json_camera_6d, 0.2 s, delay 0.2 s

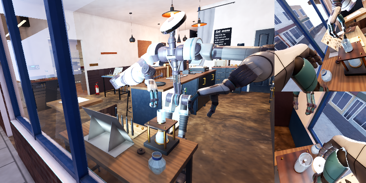R 115 82 1010, 5 98 20, -3 20 -98, 50, tips 23 24 153, 34 94 155, 9 94 154. L 332 104 756, -20 94 27, 96 24 -14, 68, tips 21 -14 153, 34 -102 155, 9 -102 154. Base. Camera 1338, -6 -97 -22
{"right": {"position": [0.115, 0.082, 1.010], "rotation": [0.998, -0.048, -0.038, -0.028, 0.197, -0.980], "gripper": 0.050, "thumb": [0.023, 0.024, 0.153], "index": [0.034, 0.094, 0.155], "middle": [0.009, 0.094, 0.154]}, "left": {"position": [0.332, 0.104, 0.756], "rotation": [0.198, -0.231, 0.953, 0.960, 0.244, -0.140], "gripper": 0.068, "thumb": [0.021, -0.014, 0.153], "index": [0.034, -0.102, 0.155], "middle": [0.009, -0.102, 0.154]}, "base": [0.000, 0.000, 0.000]}

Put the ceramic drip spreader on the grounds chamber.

{"right": {"position": [0.159, 0.084, 0.990], "rotation": [0.996, -0.070, 0.047, 0.060, 0.201, -0.978], "gripper": 0.035, "thumb": [0.023, 0.036, 0.151], "index": [0.033, 0.088, 0.153], "middle": [0.009, 0.088, 0.153]}, "left": {"position": [0.333, 0.104, 0.756], "rotation": [0.198, -0.231, 0.953, 0.959, 0.245, -0.140], "gripper": 0.068, "thumb": [0.021, -0.014, 0.153], "index": [0.034, -0.102, 0.155], "middle": [0.009, -0.102, 0.154]}, "base": [0.000, 0.000, 0.000]}
